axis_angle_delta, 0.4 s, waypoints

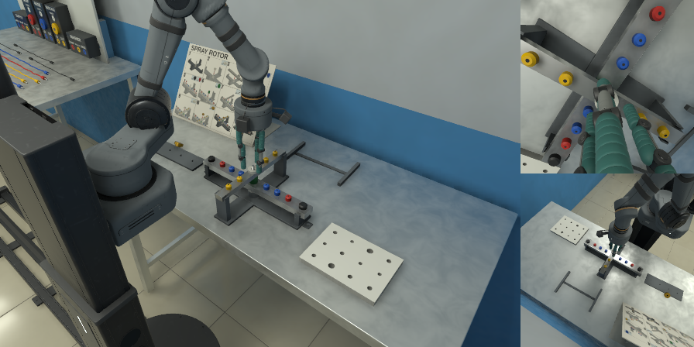R 401 -109 124, -1 1 -100, 24 97 1, 41. Base. Camera -274 -706 777, 61 51 -61, 64 -77 -1

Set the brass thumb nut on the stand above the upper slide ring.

position: 0.8 5.8 3.5; rotation: 0.08 0.22 0.97 28.3; gripper: 4.4
base: 0.0 0.0 0.0
